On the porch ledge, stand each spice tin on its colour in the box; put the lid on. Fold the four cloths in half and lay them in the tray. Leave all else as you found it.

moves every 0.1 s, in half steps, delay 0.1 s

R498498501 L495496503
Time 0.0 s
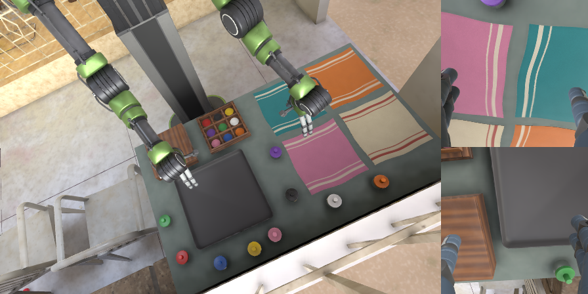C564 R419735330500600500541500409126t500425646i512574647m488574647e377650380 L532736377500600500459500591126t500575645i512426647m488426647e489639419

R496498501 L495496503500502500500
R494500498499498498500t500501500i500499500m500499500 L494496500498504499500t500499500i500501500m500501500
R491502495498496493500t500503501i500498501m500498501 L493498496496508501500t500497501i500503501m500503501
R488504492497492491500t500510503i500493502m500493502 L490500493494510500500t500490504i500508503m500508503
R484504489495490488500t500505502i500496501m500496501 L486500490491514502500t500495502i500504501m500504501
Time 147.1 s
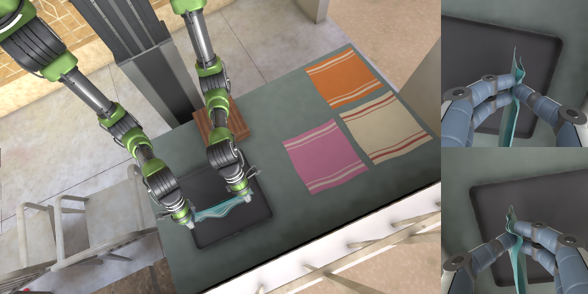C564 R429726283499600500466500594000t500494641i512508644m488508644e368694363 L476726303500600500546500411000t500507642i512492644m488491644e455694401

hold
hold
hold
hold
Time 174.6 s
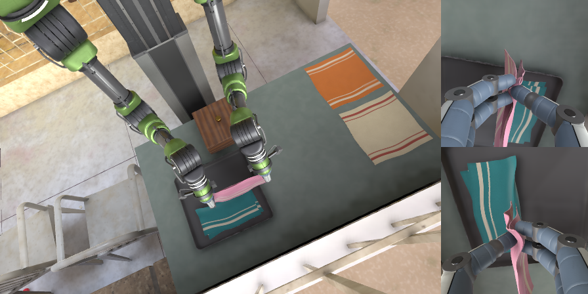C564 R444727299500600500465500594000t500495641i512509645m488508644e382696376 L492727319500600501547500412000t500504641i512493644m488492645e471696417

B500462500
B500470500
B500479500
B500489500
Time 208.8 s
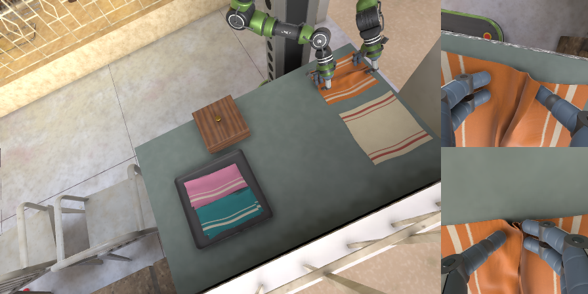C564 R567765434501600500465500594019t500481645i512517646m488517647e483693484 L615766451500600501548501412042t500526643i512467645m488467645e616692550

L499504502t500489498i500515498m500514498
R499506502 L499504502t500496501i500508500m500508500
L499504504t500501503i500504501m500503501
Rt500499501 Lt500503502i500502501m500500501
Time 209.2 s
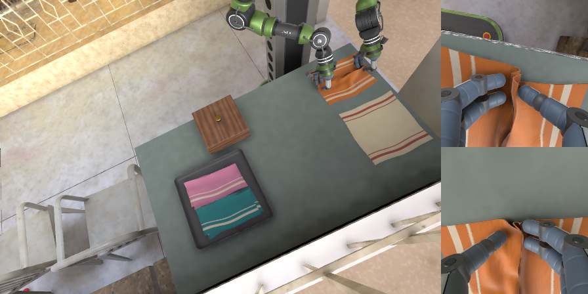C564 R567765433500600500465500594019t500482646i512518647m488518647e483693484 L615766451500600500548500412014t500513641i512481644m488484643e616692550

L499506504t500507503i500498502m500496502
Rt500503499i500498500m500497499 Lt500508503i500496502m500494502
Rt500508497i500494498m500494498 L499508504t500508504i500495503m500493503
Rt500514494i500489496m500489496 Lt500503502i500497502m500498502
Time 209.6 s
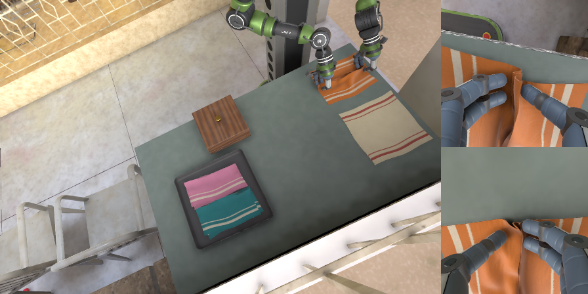C564 R567765433501600500465500594018t500482645i512517647m488517646e483693484 L615766452500600500548500412016t500516643i512482644m488483644e617692551

Rt500519491i500484494m500485494 L498508506t500495499i500504500m500504500
Rt500516493i500486495 L498508506t500486495i500510497m500511497
R501502498i500490497m500491497 Lt500484493i500512496m500513496
R498504499m500491497 L501506504t500487495i500511497m500512497
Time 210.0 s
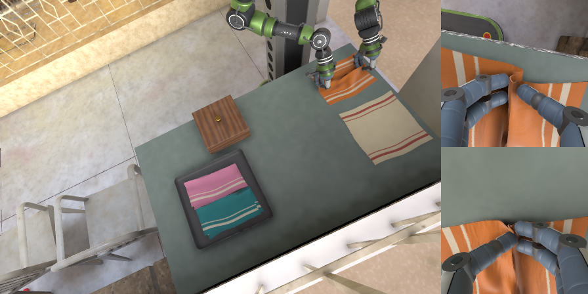C564 R567766434500600500465500594000t500495640i512509643m488508643e483693484 L615766452500600500548500412005t500508641i512487643m488488644e617692551

Rt500510496 Lt500492497i500510498m500509498
R498506499i500490496m500490496 L499506504t500492497i500509498m500509497
Rt500511495 Lt500491496i500509497
R498508499i500489496 L498508506t500490496i500510497m500510497
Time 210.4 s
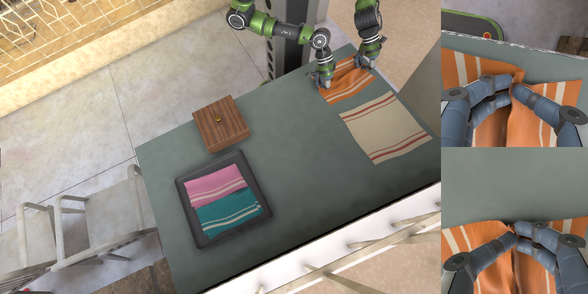C564 R567766434501600500465500594000t500495641i512509644m488508644e483693484 L614766453500600500548500412000t500506640i512490644m488491644e617692551

hold
hold
R498506499 Lt500489495i500510496m500510496
Lt500488495
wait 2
Rt500509496i500491497m500491497 Lt500490496i500508497m500508497
Rt500501500i500498500m500498500 Lt500499500i500502499m500501499
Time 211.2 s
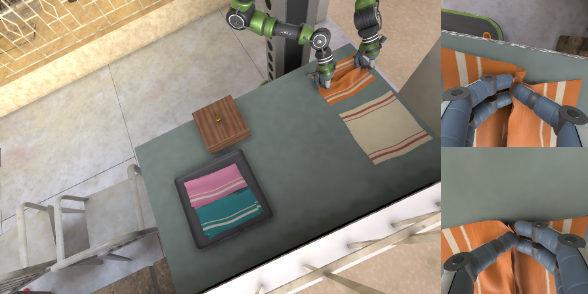C564 R567766434500600500465500594000t500495641i512509644m488508644e483693484 L614766453500600499548499412000t500507641i512491644m488492644e617692552

Rt500491503i500505502m500506502 Lt500509504i500494502m500493502
Rt500487504i500508502m500509502 Lt500513504i500491502m500490502
Rt500486504i500510503m500511503 Lt500515505i500489503m500488503
Rt500487504i500511503m500511503 Lt500515505i500489503m500488503
Rt500488504i500511504m500510503 Lt500512503i500488503m500488503
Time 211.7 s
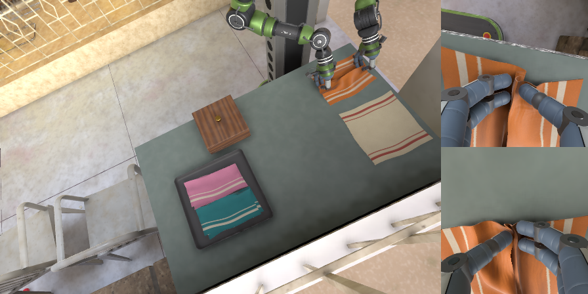C564 R567766434501600500465500594007t500488643i512511645m488512645e483693484 L614766453500600500548499412010t500514644i512488644m488488645e617692552

Rt500488503i500510503m500510502 L501508504t500512503i500488503m500488503
Rt500484503i500514503m500513502 L501506504t500518502i500483503m500482502
R498508499t500484503i500515503m500513502 Lt500518502i500482503m500482502
R498506499t500484502i500515502m500512502 Lt500516502i500483503m500483502
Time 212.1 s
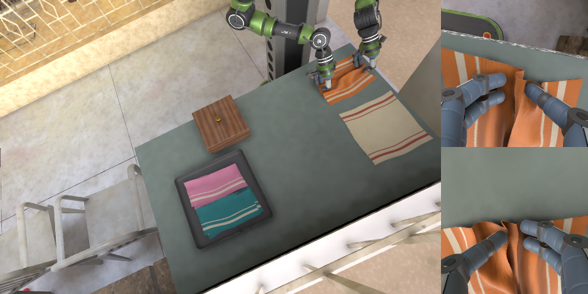C564 R567766434501600500465500594020t500481645i512517646m488519646e483693484 L614766453500600499548499412028t500525645i512480646m488479646e617691552

R498506501t500487502i500513502 L499506504
R498506501t500485501i500516501m500511501 Lt500511500i500482501m500485501
L499506504i500482501
R498504501t500486500i500516500m500513500 Lt500513499i500478500m500482500
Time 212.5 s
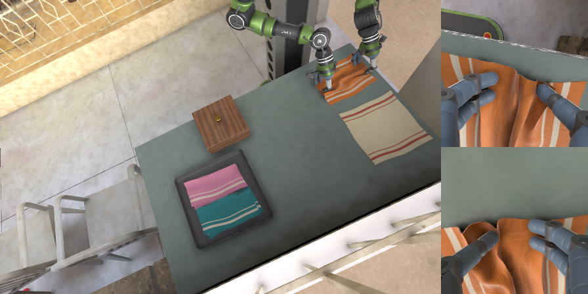C564 R567765433501600500465500594039t500470646i512527646m488527647e483693484 L614765453500600500548500412052t500537646i512470646m488468646e618692552

Ri500513501 L501508504t500508499i500482500
Rt500489500i500514501m500513500 Lt500511498i500479499m500483499
Rt500496500i500506500m500504500 Lt500505499i500492500m500494500
Rt500512498i500492499m500489499 L499506504t500489500i500510500m500509500
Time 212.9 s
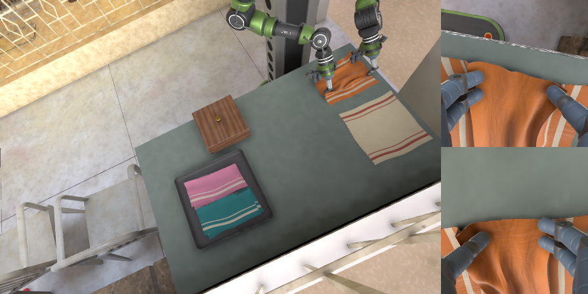C564 R567765433500600500465500594061t500459646i512536647m488538647e483693484 L614766453500600501548501412078t500549645i512454646m488453646e617692552

Rt500524495i500483497m500480497 L499504504t500477499i500520499m500520499
Rt500526494i500481497m500478496 Lt500473497i500524498m500524498
R500504500t500518495i500484497m500483496 Lt500479496i500522497m500521497
Rt500507499i500491499m500491499 Lt500489498i500515498m500516498
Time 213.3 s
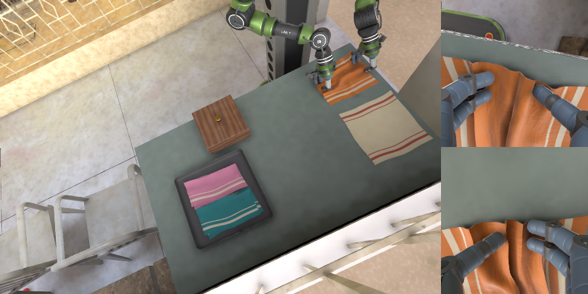C564 R567766434500600500465500594020t500483641i512521644m488519644e483693484 L614766454500600501548501412039t500526643i512472645m488468645e617692552

R500504500t500499502i500497501m500497501 Lt500496500i500508500
R500504500t500496503m500500502 Lt500501502i500504501m500505501
R499506502t500496503i500501502m500501502 L500502500t500503502i500501502
Rt500497502i500502502m500502502 L500504500
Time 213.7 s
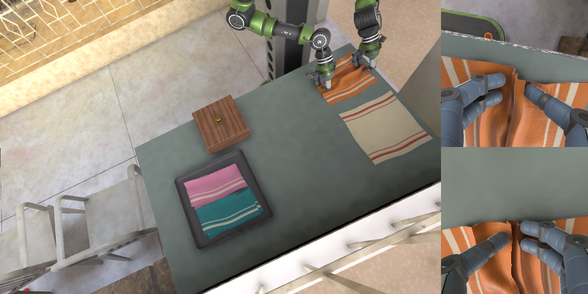C564 R567766434500600500465500594013t500484642i512515644m488514644e483693484 L614766453500600500548500412024t500521643i512482645m488479645e618691552

Rt500497502 Lt500502501m500501501
Ri500503502 Lt500502501m500500501
Li500499501
Rt500496502i500505502m500504502 Lt500504501i500497501m500498501
Rt500490502i500511502m500511502 L501508498t500511502i500487502m500489502
R500506500t500483502i500518502m500518502 L501510498t500520502i500477502m500479502
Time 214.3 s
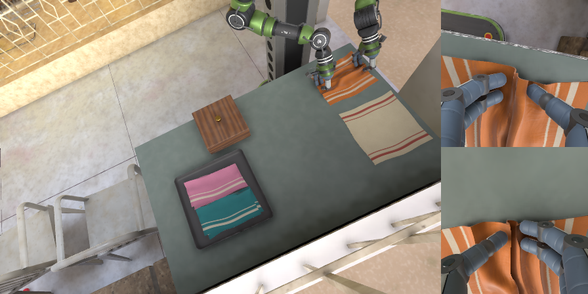C564 R567766434500600500465500594014t500483644i512515645m488514645e483693484 L614766454500600500548500412026t500524645i512482645m488479645e618691552

Rt500481502i500520502m500520502 Lt500521501i500474501m500476501
R498506499t500482501i500519502m500520501 L501508504t500521500i500474501m500476501
R498506501t500485501i500517502m500518501 L500506506t500516499i500475500m500478500
R497504503t500489500i500516501m500516501 L500508508t500511499i500477500m500479500
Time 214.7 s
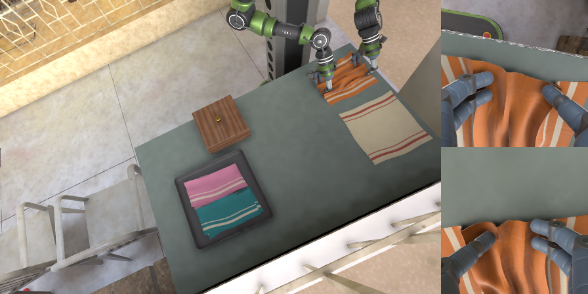C564 R567766433501600500465500594045t500466645i512528645m488529646e483693484 L614766452500600500548500412064t500545646i512465646m488464646e617692551

Rt500492500i500515501m500513501 L500510508i500480499m500482499
Ri500514501 Li500484499m500486499
R497506503t500503500i500499501m500501501 L498510506t500502500i500494500m500495500
Rt500512498i500489499m500491499 Lt500493500i500506501m500508501
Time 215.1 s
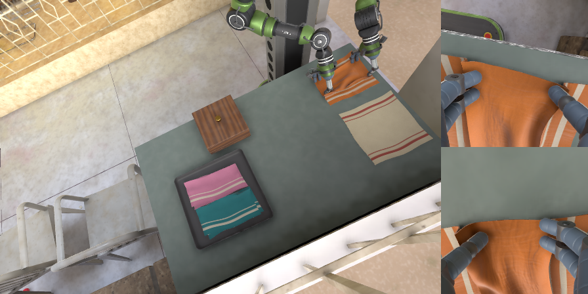C564 R567766433500600501465500594062t500459645i512538646m488538646e483693484 L614766453500600500548500412081t500550645i512454645m488450646e617692551

Rt500521496i500482498m500483498 L498506506t500484499i500513500m500516500
R498504499t500522495i500480497m500481497 Lt500476497i500519499m500521499
Rt500512498m500486498 L502504501t500482498i500516499
R501504496t500503500i500492499m500495499 Lt500492499i500511499m500512499
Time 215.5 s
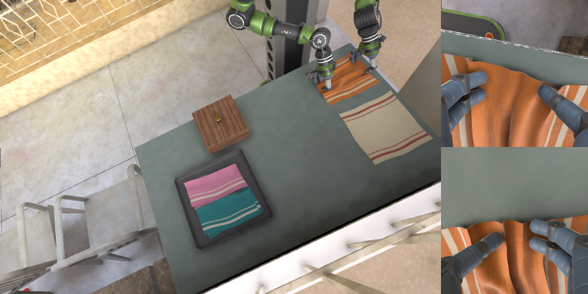C564 R567766434500600501465499594025t500480641i512523644m488522644e483693484 L614766454500600501548501412054t500532644i512463645m488460646e617692552

R501504498t500491503i500506502m500507502 L503508497t500508502i500497501m500499501
R500506500t500482504i500517503m500516503 Lt500520502i500486501m500488501
Rt500480503i500519503m500518503 L502510501t500521501i500483501m500485501
Rt500482502i500521502m500519502 Lt500519501i500481501m500484501
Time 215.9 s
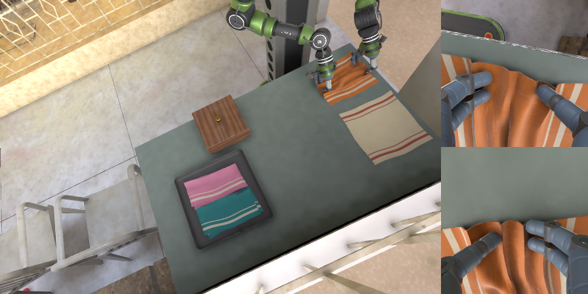C564 R567766433501600500465500594034t500473644i512524645m488525645e483693484 L614766453500600501548500412059t500539645i512464646m488463646e617692552

Rt500484501i500519501m500518501 L499508504t500514500i500481501m500483501
Rt500488500i500518501m500517501 L498510506i500481500m500482500
Rt500490500i500516501m500516501 Lt500507500i500481500m500482500
Ri500514501m500515501 Lt500507499i500481499m500483499
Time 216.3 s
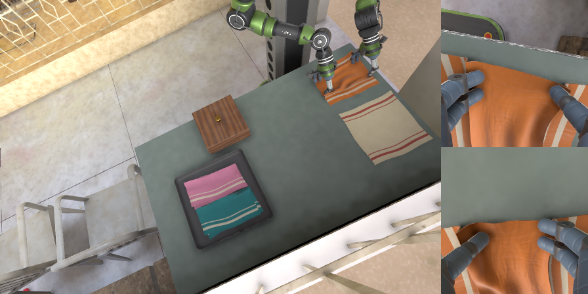C564 R567766433501600500465500594059t500460645i512536645m488535645e483693484 L614766453500600501548501412080t500551646i512456646m488454647e617692551

Rt500493501i500513502m500515501 L500512506i500481499
Rt500489500i500517501m500520500 L500510508t500513499i500474498m500481498
R495506503t500488500m500518500 L498508508t500514498i500473497m500480497
Rt500488500i500516501m500517500 L498506508t500515498i500471496m500481497
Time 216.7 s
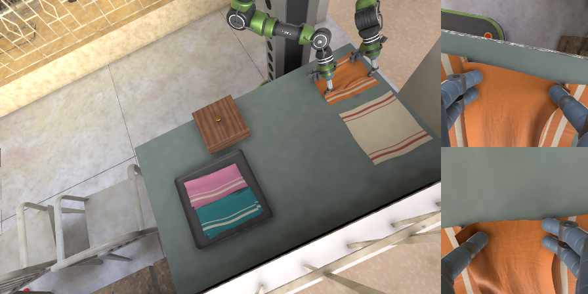C564 R567766433501600501465500594065t500459645i512540646m488541646e484693484 L614765452500600501548501412084t500551646i512454647m488447647e617692551

R495506503i500516500 Lt500516497i500470495m500487497
R496504505t500498500i500506500m500506500 L500506506t500516497i500468495m500506501
Rt500514500i500491500m500490500 L500504506t500516497i500468494m500512502
R496504505t500524498i500482499m500481499 Li500484496m500512502
